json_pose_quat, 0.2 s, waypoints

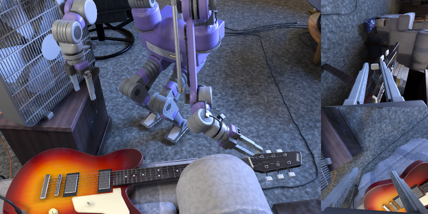R 537 70 200, 0 0 -100, 0 100 0, 80. L 279 646 30, -39 76 -52, -38 38 85, 28. Camera 962 802 828, -56 -49 -67, -63 78 -4
{"right": {"position": [0.537, 0.070, 0.200], "rotation": [0.000, 0.000, 1.000, 0.000], "gripper": 0.080}, "left": {"position": [0.279, 0.646, 0.030], "rotation": [0.076, 0.274, -0.826, -0.486], "gripper": 0.028}}

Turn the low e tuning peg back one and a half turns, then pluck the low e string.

{"right": {"position": [0.536, 0.070, 0.200]}, "left": {"position": [0.279, 0.646, 0.029], "rotation": [0.085, 0.267, -0.819, -0.500], "gripper": 0.015}}
